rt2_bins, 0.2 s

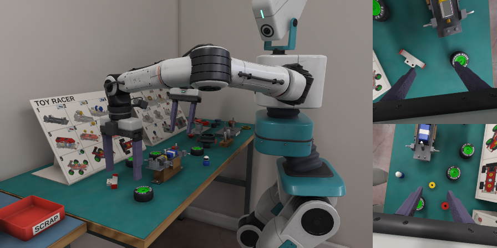R 432 -4 117, 8 29 -95, 97 -25 1, 66. L 524 350 66, 0 0 -100, -93 36 0, 105. Base. Camera 173 1067 392, 21 -95 -22, -98 -22 1

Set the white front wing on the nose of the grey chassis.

0 130 92 126 128 128 128 124 145 115 127 128 128 68 45 128 128 128
